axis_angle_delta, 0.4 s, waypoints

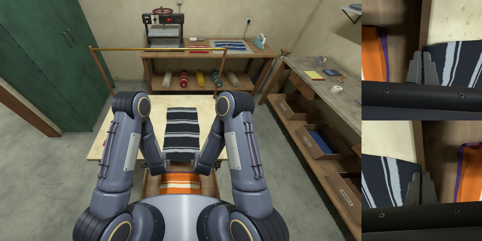R 391 -98 815, 50 0 -87, -87 0 -50, 2. L 390 102 814, 50 0 -87, 87 0 50, 2. Base. Head 0 50. Camera 50 0 1599, 64 0 -77, 0 -100 0

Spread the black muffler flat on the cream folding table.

right position: -0.3 0.0 0.2; rotation: -0.09 -1.00 0.03 0.4; gripper: 3.2
left position: -0.3 0.0 0.3; rotation: -0.01 -1.00 0.01 0.5; gripper: 3.2
base: 0.0 0.0 0.0
head: 0.1 0.0
